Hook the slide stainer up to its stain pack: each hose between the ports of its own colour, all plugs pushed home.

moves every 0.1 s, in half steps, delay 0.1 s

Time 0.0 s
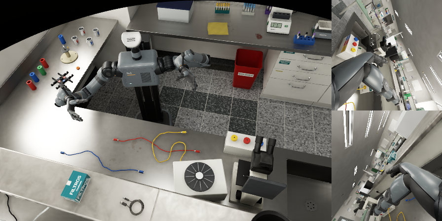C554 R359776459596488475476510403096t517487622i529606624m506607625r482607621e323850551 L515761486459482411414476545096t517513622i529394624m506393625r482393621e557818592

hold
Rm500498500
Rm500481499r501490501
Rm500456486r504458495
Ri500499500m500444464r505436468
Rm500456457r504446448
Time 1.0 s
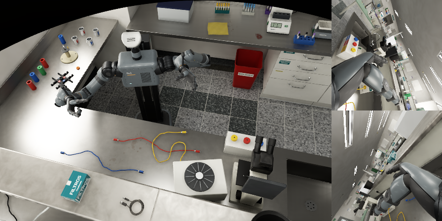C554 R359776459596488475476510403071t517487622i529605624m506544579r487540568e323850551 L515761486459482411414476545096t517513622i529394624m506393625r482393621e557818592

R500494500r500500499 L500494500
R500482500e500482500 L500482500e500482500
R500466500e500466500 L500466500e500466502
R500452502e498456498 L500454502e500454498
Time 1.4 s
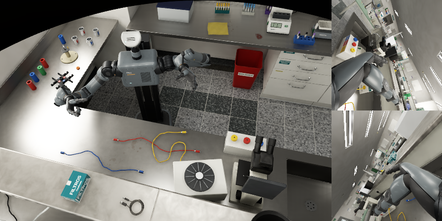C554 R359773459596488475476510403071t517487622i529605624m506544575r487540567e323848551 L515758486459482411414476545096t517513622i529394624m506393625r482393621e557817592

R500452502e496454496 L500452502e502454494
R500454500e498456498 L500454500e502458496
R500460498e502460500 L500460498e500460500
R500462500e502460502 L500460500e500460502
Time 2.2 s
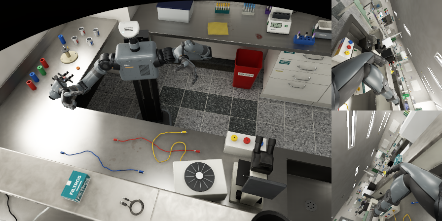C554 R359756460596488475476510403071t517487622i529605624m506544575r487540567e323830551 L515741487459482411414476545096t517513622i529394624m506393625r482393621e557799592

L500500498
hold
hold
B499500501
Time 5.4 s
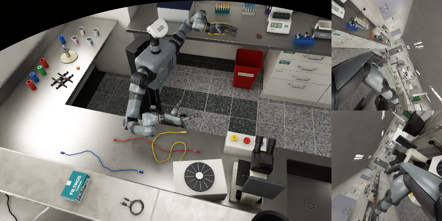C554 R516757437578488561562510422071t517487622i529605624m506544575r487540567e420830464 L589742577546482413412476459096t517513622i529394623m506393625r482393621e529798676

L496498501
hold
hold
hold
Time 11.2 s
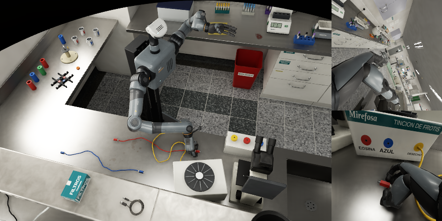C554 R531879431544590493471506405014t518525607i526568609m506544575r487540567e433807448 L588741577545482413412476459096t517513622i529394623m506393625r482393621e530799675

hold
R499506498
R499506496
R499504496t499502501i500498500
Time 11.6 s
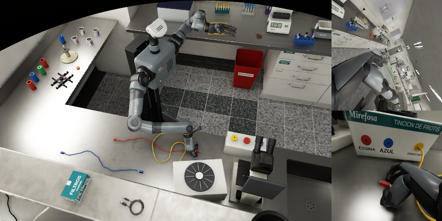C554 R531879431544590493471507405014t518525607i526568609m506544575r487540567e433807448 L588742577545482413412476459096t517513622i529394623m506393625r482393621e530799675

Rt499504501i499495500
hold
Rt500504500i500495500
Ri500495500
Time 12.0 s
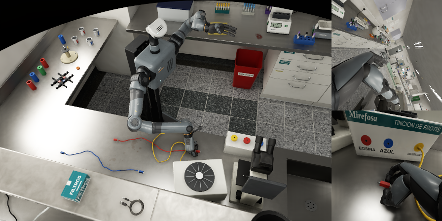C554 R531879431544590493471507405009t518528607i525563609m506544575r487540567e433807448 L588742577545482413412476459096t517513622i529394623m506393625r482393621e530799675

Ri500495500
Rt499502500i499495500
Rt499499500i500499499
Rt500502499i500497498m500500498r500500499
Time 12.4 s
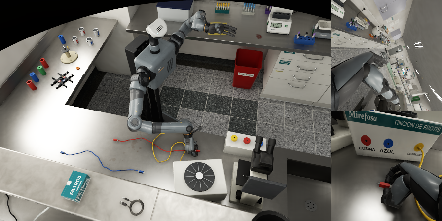C554 R531879431544590493471507405005t518529607i525559609m506544575r487540567e433807448 L588741577545482413412476459096t517513622i529394623m506393625r482393621e530799675

Rt500505499i499494497m500500497r500500497
Rt500506498
Rt500506499m500500497r500500497
Rm500500497r500500497
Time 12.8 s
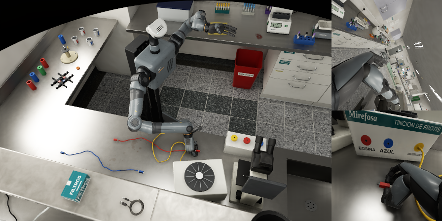C554 R531879431544590493471507405004t518530606i525558609m506544572r487540564e433807448 L588742577545482413412476459096t517513622i529394623m506393625r482393621e530799675

Ri499494497m500500497r500500497
Rm500500497r500500497
Rt501508498i500492496m500500497r500500497
R499498498t501513495i499488493m500500497r500501498
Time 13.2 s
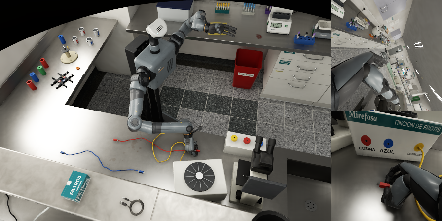C554 R531879431544590493471507405004t518530607i525558609m506544569r487540560e433807448 L588741577545482413412476459096t517513622i529394623m506393625r482393621e530799675

R499490498t502516493i499485491m500500497r500501498
R499482498t502514494i499487492m500500497r500501498
R500476500t503510497i499491496m500500497r500501498
R500470500t503507498i499494498m500501498
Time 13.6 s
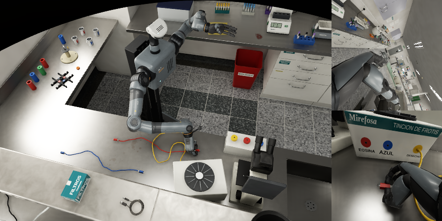C554 R530876431544590493471507405002t515531607i525556608m506544565r487541558e433806448 L588742577545482413412476459096t517513622i529394623m506393625r482393621e530799675

R500468500r500501499
R500480500i500493497r500501499
Rt503508497i499493496
R500500500
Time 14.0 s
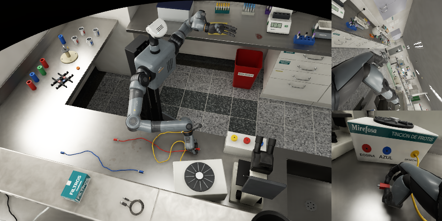C554 R531871431544590493471506405003t516531608i525556609m506545563r486543556e432803447 L588741577545482413412476459096t517513622i529394623m506393625r482393621e530799675

hold
R502498499
R506488495506506495500
R513478490511514491500
R516476488514522489500
R517480489519526488500
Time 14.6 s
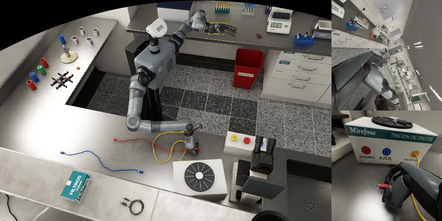C554 R532869430546588494466511407003t516531608i525556609m506545563r486543556e433803447 L588741577545482413412476459096t517513622i529394623m506393625r482393621e530799675

R518482491520528487500t503510496i499492495
R518484491520530487500t503509496
R518486491519530488500t503508496i499493496
R518488491518532491500t503509496
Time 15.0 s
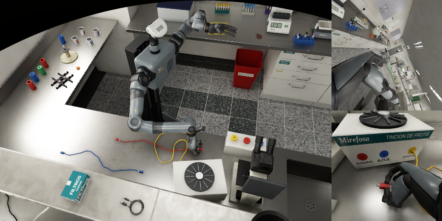C554 R536865428553584496450528418003t516531607i525556609m506545563r486543556e436805447 L588742577545482413412476459096t517513622i529394623m506393625r482393621e530799675

R518490494518532491500t503508496
R518490494517532489500
R518490494515532491500
R518490497515532491500t504508497
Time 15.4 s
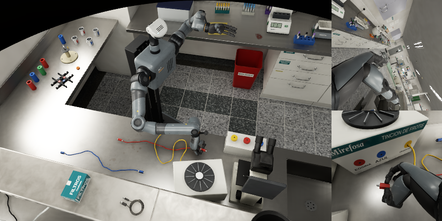C554 R540863426558581494435542437003t516531607i525557609m506545563r486543556e441807448 L588742577545482413412476459096t517513622i529394623m506393625r482393621e530799675

R516492495515532491500
R516492495515534491500
R518492494514534492500
R516494495514534492500
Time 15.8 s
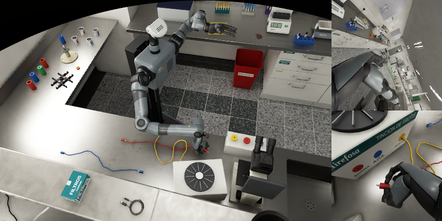C554 R545860424562577487424554463003t517531607i525557609m506545563r486543556e449810449 L588742577545482413412476459096t517513622i529394623m506393625r482393621e530799675

R518494497512534493500e527512509
R518494497511534491500e529514511
R516496495511534491500
R516496495511534491500
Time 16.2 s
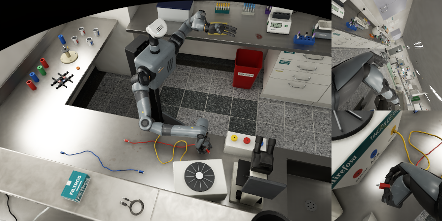C554 R548859423562576479422560486003t517531607i525557609m506545563r486543556e453812450 L588741577545482413412476459096t517513622i529394623m506393625r482393621e530799675

R516496495511536491500t501509497i499492496
R516498495509536493500
R514498495507532492500
R514500495507528492500
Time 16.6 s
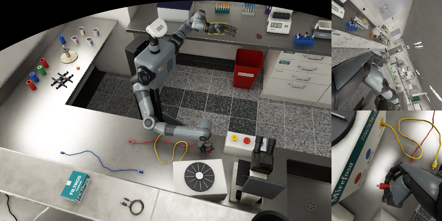C554 R551859422560574469425565511003t516531608i525556609m506545563r486543556e459813452 L588742577545482413412476459096t517513622i529394623m506393625r482393621e530799675

R511504494505522494500
R506506495504516495500
R502504496
R502502499500502500500
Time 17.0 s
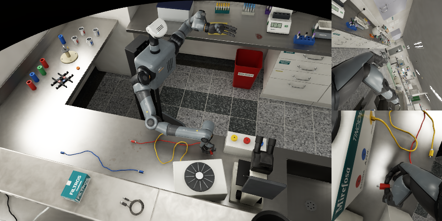C554 R554859420557572461432568527003t515532608i525556609m506545563r486543556e462813453 L588742577545482413412476459096t517513622i529394623m506393625r482393621e530799675

R500500500
hold
hold
R498502481500504500500
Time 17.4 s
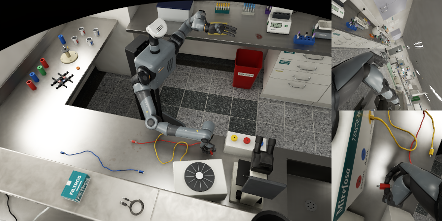C554 R554859420557572461432568527003t515532608i525556609m506545563r486543556e462813453 L588742577545482413412476459096t517513622i529394623m506393625r482393621e530799675

R496504462502508499500
R497504454503508500500
R498504458501506502500
R500502467500504500500
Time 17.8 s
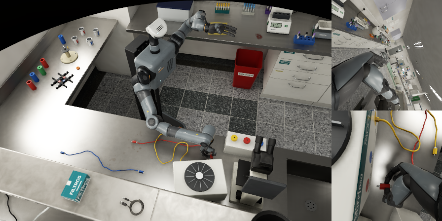C554 R553860412555573459433567531003t515532608i525556609m506545563r486543556e464812453 L588741577545482413412476459096t517513622i529394623m506393625r482393621e530799675

R499502476
R499500483499502498500
R500498490
R499500493
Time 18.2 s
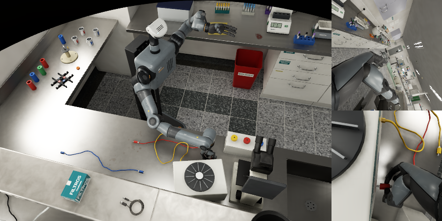C554 R553861407554573458434568532003t515532608i525556609m506545563r486543556e466810453 L588742577545482413412476459096t517513622i529394623m506393625r482393621e530799675

R499500493
R498500494
R498500491t503510496i499491495
R499500488498502501500t504511495i499489494
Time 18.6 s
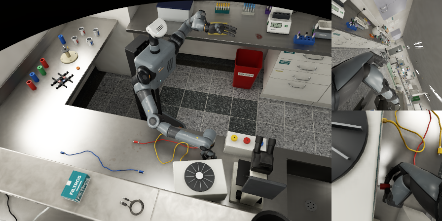C554 R553861407554573458434568531002t514532608i525556609m506545563r486543556e466810453 L588742577545482413412476459096t517513622i529394623m506393625r482393621e530799675

R497500487498504501500t505513495i499488493
R499500486t505514494i499486492
R498500484t506516493i499485491
R499498486499502498500t507517491i499483489
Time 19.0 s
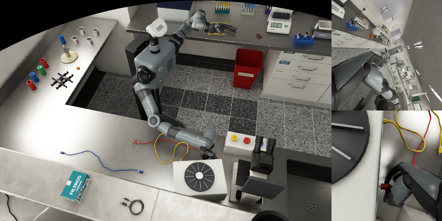C554 R553861405553573457434568532001t513533607i525557609m506545563r486543556e467809453 L588742577545482413412476459096t517513622i529394623m506393625r482393621e530799675

hold
hold
hold
R497498487506500501500t508518490i499481487
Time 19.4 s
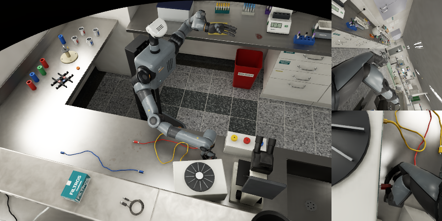C554 R553861405553572456434568532001t512534607i525557610m506545563r486543556e467809453 L588742577545482413412476459096t517513622i529394623m506393625r482393621e530799675

R498496484510498500500t508519490
R498496481t508519490
R498498481503500500500
R498500484
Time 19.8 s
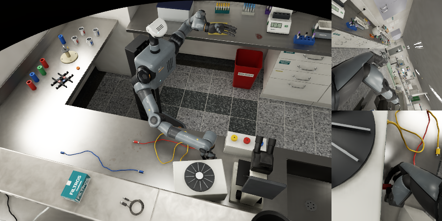C554 R553860404554575461434566535000t511535607i525557610m506545563r486543556e468808453 L588742578545482413412476459096t517513622i529394623m506393625r482393621e530799675

hold
hold
hold
hold
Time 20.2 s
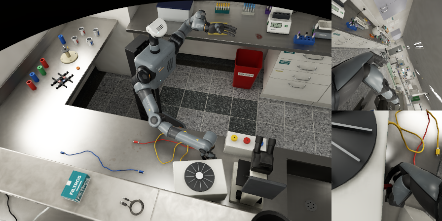C554 R553860404554575461433566535000t510535607i525557610m506545563r486543556e468808453 L588742578545482413412476459096t517513622i529394623m506393625r482393621e530799675

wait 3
R500500490t509517491r500500501
R499500493t509511495i499487492m500499503r500499503
R500500497t507502499i500498497m500500506r500498508
R500498500t506499501i500502499m500498509r500499507
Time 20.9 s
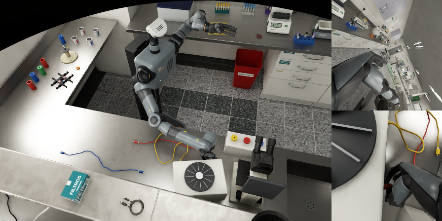C554 R553860404554575461434566535000t510535607i525557610m506544565r487542558e468808453 L588742577545482413412476459096t517513622i529394623m506393625r482393621e530799675

Rt506493501i501508499m500499508r500499506
R497500500t506490500i501511499m500500506r500499506
Rt505490500i501510499
Rt501495500i500504500r500500502
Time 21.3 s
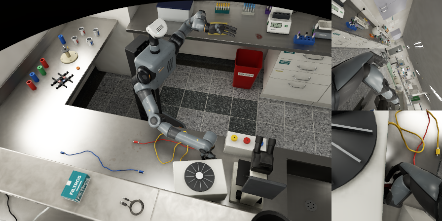C554 R552860404553575461434566535014t518525608i526568609m506544575r487540567e468808453 L588742577545482413412476459096t517513622i529394623m506393625r482393621e530799675

R501500502t499500500i500499500
Rr500500499
L500500500
R498500501
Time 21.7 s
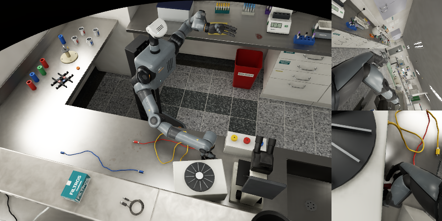C554 R553860404553575461434566535014t518525608i526567609m506544575r487540567e468808453 L588742577545482413412476459096t517513622i529394623m506393625r482393621e530799675

R500500510500498500500t500501500
R502502522500496500500
R504504528497494500500e490518503
R502504526497494500500
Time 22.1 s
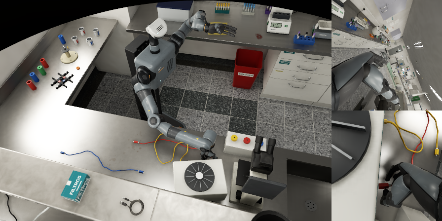C554 R553860408555574461433566533013t518526608i526567609m506544575r487540567e467810453 L588742577545482413412476459096t517513622i529394623m506393625r482393621e530799675

R502502516
hold
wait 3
R498500497
R496502495t500502500i500498500
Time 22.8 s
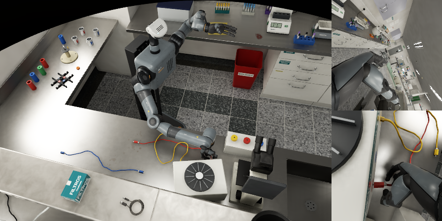C554 R553861410555574462432567531013t518526608i526567609m506544575r487540567e466811453 L588742577545482413412476459096t517513622i529394623m506393625r482393621e530799675

Rt500504500i500496500
R499502498i500496500
Rt500503500i500496500
Ri500496501
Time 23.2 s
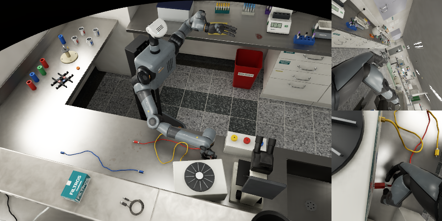C554 R553861409555574462432567532007t518530608i525563609m506544575r487540567e466811453 L588742577545482413412476459096t517513622i529394623m506393625r482393621e530799675

Rt500502500i500496501
Ri500495500
Rt499502500i499494500
Rt499503500i499494500
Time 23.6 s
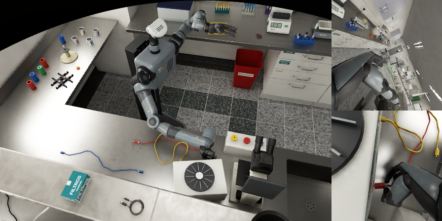C554 R553861409555574462432566532003t518531608i525559609m506544575r487540567e466811453 L588742577545482413412476459096t517513622i529394623m506393625r482393621e530799675

Rt500504500i500499500
Rt500504500i500501499
Rt501505497i499493495m500500499r500500499
Rt502510494i499487492m500500497r500500497
